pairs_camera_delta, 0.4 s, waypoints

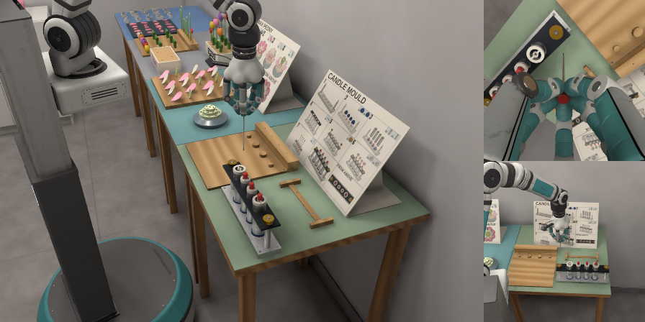R 7 -140 1135, 0 82 57, 97 -13 19, 7, tips 0 -13 146, 11 -4 146, 6 9 147, -7 9 147, -12 -4 146. Camera 799, 0 -83 -56

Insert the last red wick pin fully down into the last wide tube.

position x=-13 y=+39 z=-42 rotation rx=-0.4 ry=+0.0 rz=+0.1 grip=-7 thumb thumb_x=+0 thumb_y=+7 thumb_z=-4 index index_x=-11 index_y=+4 index_z=-7 middle middle_x=-8 middle_y=-10 middle_z=-8 ring ring_x=+8 ring_y=-10 ring_z=-7 little little_x=+12 little_y=+4 little_z=-7
